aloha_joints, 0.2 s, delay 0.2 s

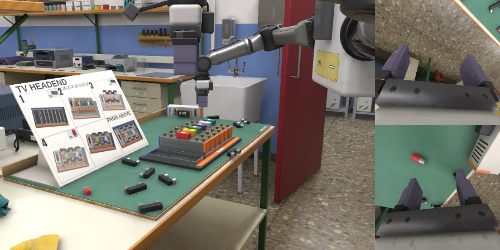R joints 77 77 -96 92 87 -72 6, 453 -544 98, -1 0 -100, 16 -99 0, 63. L joints 117 69 -103 109 103 -98 40, 454 391 352, 0 0 -100, 0 -100 0, 94. Torso joints 408. Base. Camera 409 1081 417, 6 -97 -25, -100 -7 -1
[2.038, 1.206, -1.802, 1.903, 1.794, -1.712, 0.694, 1.00, 1.347, 1.351, -1.681, 1.598, 1.512, -1.249, 0.101, 0.67, 0.408, 0.000, 0.000, 0.000]

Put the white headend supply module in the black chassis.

[2.040, 1.205, -1.801, 1.901, 1.795, -1.715, 0.694, 1.00, 1.357, 1.323, -1.718, 1.321, 1.604, -1.219, 0.114, 0.67, 0.407, 0.000, 0.000, 0.000]
